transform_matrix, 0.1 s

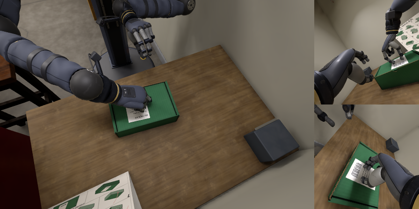R 590 -38 88, -1 1 -100, 14 99 1, 29, tips 14 25 124, 24 69 125, 6 69 125, -10 40 66, -22 39 60. L 442 45 152, 81 13 -57, -56 -9 -82, 46, tips 15 -16 124, 24 -78 125, 6 -77 125, -10 -41 66, -22 -39 59. Base. Camera 829 -73 631, -35 18 -92, 35 94 5
right matrix: -0.990 0.140 -0.012 0.590 0.140 0.990 0.007 -0.038 0.013 0.005 -1.000 0.088; gripper: 0.029; thumb: 0.014 0.025 0.124; index: 0.024 0.069 0.125; middle: 0.006 0.069 0.125; ring: -0.010 0.040 0.066; little: -0.022 0.039 0.060
left matrix: 0.156 -0.562 0.812 0.442 -0.988 -0.092 0.126 0.045 0.004 -0.822 -0.569 0.152; gripper: 0.046; thumb: 0.015 -0.016 0.124; index: 0.024 -0.078 0.125; middle: 0.006 -0.077 0.125; ring: -0.010 -0.041 0.066; little: -0.022 -0.039 0.059
base: 0.000 0.000 0.000

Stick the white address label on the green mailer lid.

right matrix: -0.990 0.140 -0.019 0.584 0.140 0.990 0.007 -0.039 0.020 0.004 -1.000 0.096; thumb: 0.015 0.025 0.124; middle: 0.006 0.069 0.126; little: -0.021 0.039 0.060
left matrix: 0.156 -0.562 0.812 0.443 -0.988 -0.092 0.126 0.045 0.004 -0.822 -0.570 0.152; gripper: 0.047; ring: -0.010 -0.041 0.065; little: -0.021 -0.039 0.058
